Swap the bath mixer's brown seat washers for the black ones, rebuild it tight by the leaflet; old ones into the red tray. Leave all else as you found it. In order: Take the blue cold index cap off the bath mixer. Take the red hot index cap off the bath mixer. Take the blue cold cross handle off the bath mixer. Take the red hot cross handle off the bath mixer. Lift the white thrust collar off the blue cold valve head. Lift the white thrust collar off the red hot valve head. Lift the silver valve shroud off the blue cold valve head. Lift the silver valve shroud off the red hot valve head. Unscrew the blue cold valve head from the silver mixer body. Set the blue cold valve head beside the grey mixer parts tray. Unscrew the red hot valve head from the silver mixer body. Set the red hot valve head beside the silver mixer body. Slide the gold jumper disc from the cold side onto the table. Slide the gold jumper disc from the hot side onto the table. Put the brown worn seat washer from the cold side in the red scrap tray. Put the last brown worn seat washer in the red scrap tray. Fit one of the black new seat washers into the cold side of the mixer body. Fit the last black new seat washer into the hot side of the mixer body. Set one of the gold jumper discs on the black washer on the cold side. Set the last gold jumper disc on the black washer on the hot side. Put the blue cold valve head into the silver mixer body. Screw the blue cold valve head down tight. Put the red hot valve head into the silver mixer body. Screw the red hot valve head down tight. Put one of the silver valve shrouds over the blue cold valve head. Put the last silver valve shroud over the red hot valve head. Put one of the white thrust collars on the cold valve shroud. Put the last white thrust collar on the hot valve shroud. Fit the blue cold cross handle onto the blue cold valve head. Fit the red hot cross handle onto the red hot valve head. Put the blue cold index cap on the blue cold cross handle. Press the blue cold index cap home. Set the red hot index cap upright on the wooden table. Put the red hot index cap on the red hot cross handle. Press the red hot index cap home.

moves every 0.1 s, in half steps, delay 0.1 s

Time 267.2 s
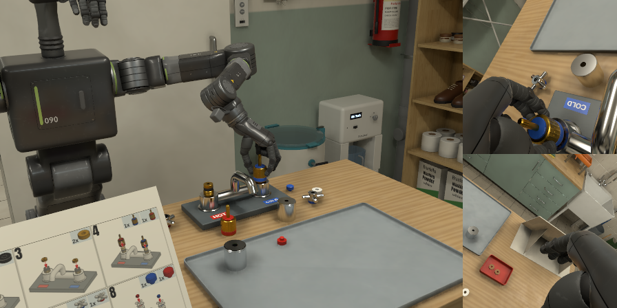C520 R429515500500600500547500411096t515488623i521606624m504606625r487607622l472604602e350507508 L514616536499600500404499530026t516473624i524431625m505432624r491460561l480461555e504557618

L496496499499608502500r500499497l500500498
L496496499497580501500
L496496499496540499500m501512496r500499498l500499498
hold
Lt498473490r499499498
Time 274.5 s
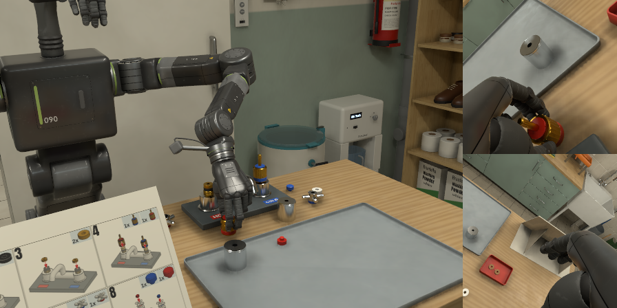C520 R429516500500600500546500411096t515488623i521606624m504606625r487607622l472604602e350507508 L493630494500600501461499592026t516473624i524432625m506432625r490460562l479461556e501558590

L497474501r500500497l500500498
L497476501
L497482501r500499497l500499498
hold
hold
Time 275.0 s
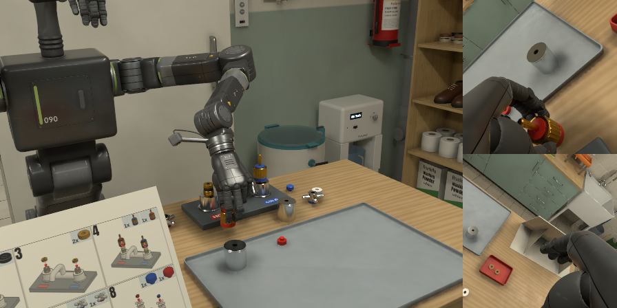C520 R429515500500600500546500411096t515488623i521606624m504606625r487607622l472604602e349507508 L493625494500600501461500592026t515473624i524432625m505432625r490460558l479460553e501557591

Lt502472490i498515495r499499499l500499499
hold
L499490502
L498476503r500498499l500499499
L492456512
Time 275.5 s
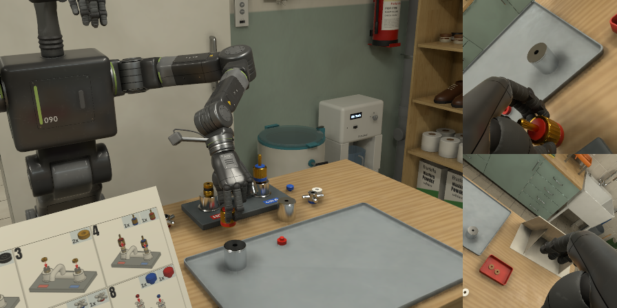C520 R429516500500600500546500411096t515488623i521606624m504606625r487607622l472604602e349507508 L493624494500600501461499592026t515473624i524433625m505432625r490458556l478459551e502556591

L485436526e505474529
L477430547497500501500e504470548
L464438570
L460452584
L460460584
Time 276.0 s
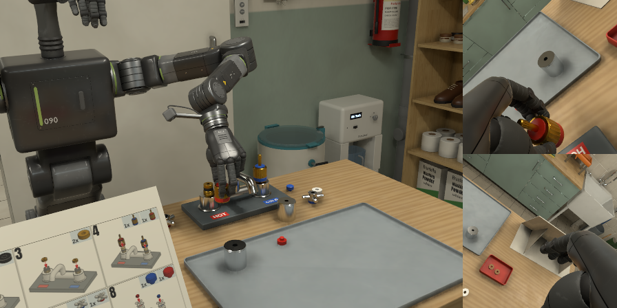C520 R429516499500600500546500411096t515488623i521606624m504606625r487607622l472604602e350507509 L489611503500600499461501592026t515473624i524433625m505433625r490457556l478458551e503551601

L466472571502498501500
L473480549
L482488527
L491494511
hold
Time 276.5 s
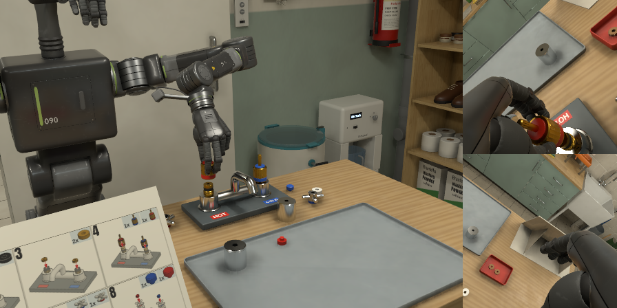C520 R429515500500600500546500411096t515488623i521606624m504606625r487607622l472604602e350507509 L481605518500600499460501592026t515474624i524433625m505433625r490457556l478458551e503552613

hold
hold
L496506502
L493518503
L493530503e501504498
